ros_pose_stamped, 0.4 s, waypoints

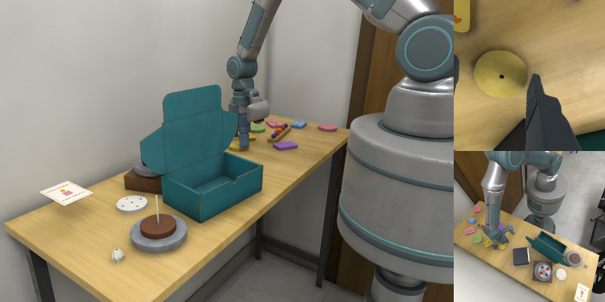R 544 47 30, -12 5 -99, -93 34 13, 86. Camera -242 799 434, 70 -61 -37, -65 -76 1
pose: {position: {x: 0.5440, y: 0.0467, z: 0.0301}, orientation: {x: 0.574, y: -0.817, z: -0.055, w: 0.034}}
gripper: {position: 0.0856}

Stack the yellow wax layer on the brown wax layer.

pose: {position: {x: 0.5449, y: 0.0472, z: 0.0159}, orientation: {x: 0.573, y: -0.817, z: -0.055, w: 0.034}}
